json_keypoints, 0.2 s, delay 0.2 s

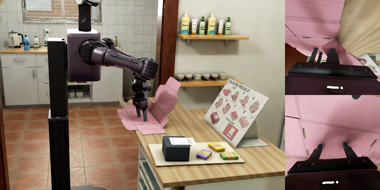R 389 -60 891, 20 6 -98, -27 96 0, 69. L 454 97 946, 11 -65 -75, 99 7 9, 0. Base. Camera -73 -1846 1583, 24 93 -29, 97 -24 4
{"right": {"points": [365.5, -67.0, 1008.9, 401.0, -103.2, 891.3, 377.0, -17.5, 891.4]}, "left": {"points": [440.6, 175.2, 1035.8, 464.0, 97.8, 946.6, 444.1, 96.4, 944.9]}, "base": [0.0, 0.0, 0.000]}

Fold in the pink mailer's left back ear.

{"right": {"points": [367.5, -68.1, 998.4, 403.4, -104.2, 880.9, 379.4, -18.2, 881.0]}, "left": {"points": [432.7, 143.4, 1035.3, 465.9, 66.4, 948.9, 446.3, 64.6, 945.3]}}
